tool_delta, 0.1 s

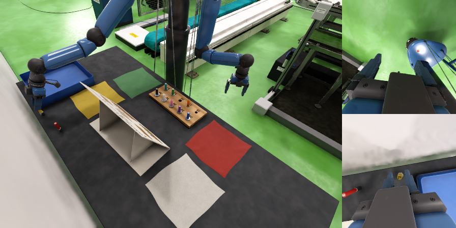R -687 711 666, -33 89 -31, -69 0 73, 32. L 426 754 863, 0 100 0, -98 0 20, 94. Base. Camera 786, 2 75 66, 100 -3 0

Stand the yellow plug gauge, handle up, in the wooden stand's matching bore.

R493500515 L500500500 B500500500
